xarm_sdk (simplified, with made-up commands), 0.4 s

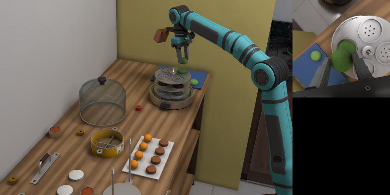R 537 -540 209, -16 13 -98, 65 76 0, 44. Camera 660 1252 1019, 3 -86 -50, -100 -5 3
arm.set_servo_cartesian([537.3, -539.7, 208.6, -179.9, -11.8, 139.1])
arm.set_gripper_position(342)

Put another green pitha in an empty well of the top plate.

arm.set_servo_cartesian([558.0, -449.3, 184.9, -180.1, -11.6, 113.4])
arm.set_gripper_position(324)
